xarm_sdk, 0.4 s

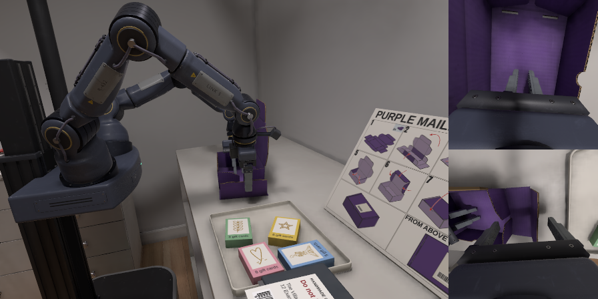R 530 -218 77, 3 29 -96, -12 -95 -29, 104. L 551 -20 19, -4 -32 -95, -99 13 0, 20. Base. Camera 355 -976 387, 14 95 -28, 98 -17 -8
right.set_servo_cartesian([529.7, -217.7, 76.6, -163.1, 0.0, -7.0])
right.set_gripper_position(806)
left.set_servo_cartesian([550.6, -20.2, 18.8, 180.0, -18.9, -97.4])
left.set_gripper_position(158)
base.move(0.0, 0.0, 0.0)

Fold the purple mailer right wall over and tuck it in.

right.set_servo_cartesian([533.3, -183.6, 38.8, -167.6, -0.2, -7.0])
left.set_servo_cartesian([550.1, -20.3, 5.9, 180.1, -18.9, -97.3])
base.move(0.0, 0.1, 0.0)
